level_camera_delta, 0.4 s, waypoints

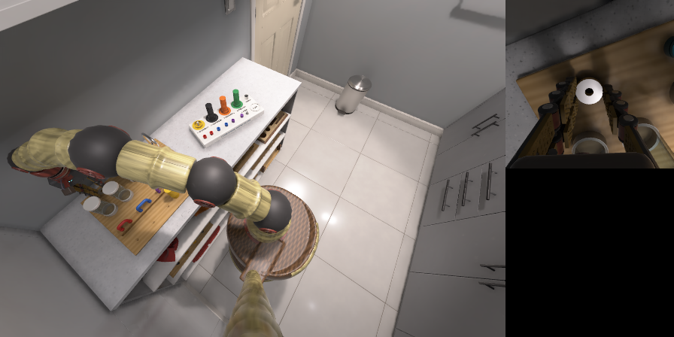R -684 752 271, 0 100 0, 79 0 61, 33. Base. Camera 794, 1 89 45, 100 -1 0

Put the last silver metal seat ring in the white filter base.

R557394555500500500495 B500500500
